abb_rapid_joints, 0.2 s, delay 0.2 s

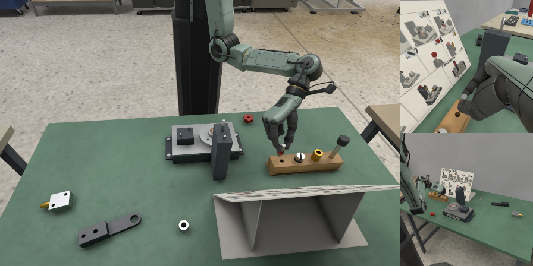R joints -38 8 96 -47 -96 121, 574 172 113, 51 9 -86, 16 -99 -1, 0, tips 19 43 148, 21 70 150, 8 54 76, -13 50 68. Torso joints 785. Base. Camera 993 -177 677, -67 12 -73, 15 99 2
MoveAbsJ [-38.4,8.2,96.3,-46.6,-96.0,121.0], vmax, fine, tool0;
g_MoveTo 0.3;
Set_thumb [19.3,42.5,148.4];
Set_index [21.4,70.3,150.2];
Set_middle [8.1,53.6,75.9];
Set_ring [-13.5,50.4,68.4];
Set_torso [785.0];
Set_base [0.0,0.0,0.0];

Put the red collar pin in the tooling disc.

MoveAbsJ [-37.2,0.7,109.1,-49.1,-104.5,121.5], vmax, fine, tool0;
g_MoveTo 0.0;
Set_thumb [20.4,53.2,145.0];
Set_index [23.4,60.0,146.4];
Set_middle [8.1,53.7,75.5];
Set_ring [-13.5,50.5,68.3];
